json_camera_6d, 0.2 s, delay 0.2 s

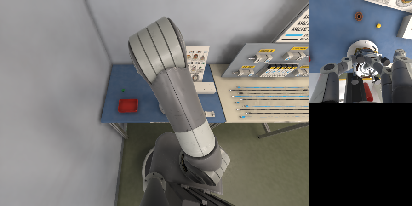R 84 -77 876, 15 45 88, 98 -15 -9, 20, tips 0 -24 176, 30 105 172, 0 20 178, -30 111 168. Base. Camera 874, 0 -47 -88
{"arm": {"position": [0.084, -0.077, 0.876], "rotation": [-0.091, -0.879, 0.468, 0.984, -0.151, -0.093], "gripper": 0.020, "thumb": [0.000, -0.024, 0.176], "index": [0.030, 0.105, 0.172], "middle": [0.000, 0.020, 0.178], "ring": [-0.030, 0.111, 0.168]}, "base": [0.000, 0.000, 0.000]}

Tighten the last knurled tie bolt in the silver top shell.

{"arm": {"position": [0.086, -0.077, 0.877], "rotation": [0.694, -0.634, 0.341, 0.710, 0.525, -0.469], "gripper": 0.005, "thumb": [0.000, -0.020, 0.175], "index": [0.030, 0.111, 0.168], "middle": [0.000, 0.014, 0.176], "ring": [-0.030, 0.110, 0.168]}, "base": [0.000, 0.000, 0.000]}
